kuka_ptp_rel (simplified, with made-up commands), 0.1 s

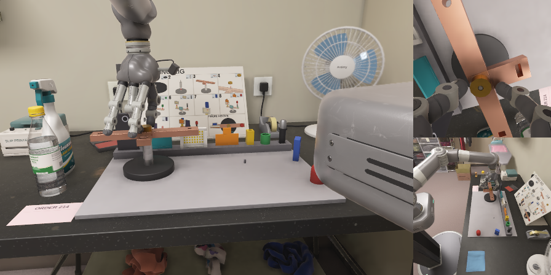R joints -56 78 -79 76 45 100 172, 684 215 152, -1 1 -100, -76 65 2, 39, tips 0 -33 176, 30 113 166, 0 30 178, -30 118 162. Torso joints 753. Camera -33 357 330, 87 -39 -30, -42 -91 -2

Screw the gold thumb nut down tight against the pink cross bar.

PTP_REL {A1 -0.07, A2 -0.57, A3 0.58, A4 0.24, A5 -0.23, A6 -0.85, A7 -5.14}
GRIP(40.2)
SET_index({index_x 0.0, index_y 1.3, index_z -0.9})
SET_ring({ring_x 0.0, ring_y 0.8, ring_z -1.0})
